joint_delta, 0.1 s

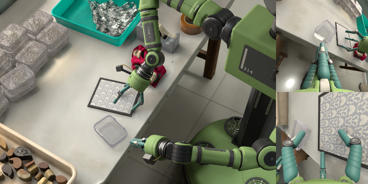R joints 13 99 -61 134 -2 -46 -46, 389 -418 30, 69 -18 -70, -54 -78 -32, 95. L joints 53 -4 -58 63 76 -50 21, 519 -238 85, 9 -85 -53, -40 -51 76, 6. Torso joints 655. Camera 1066 294 1423, -44 -40 -80, -65 76 -3

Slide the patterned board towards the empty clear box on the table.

R501457504524508454500498 L501499501496502499497502
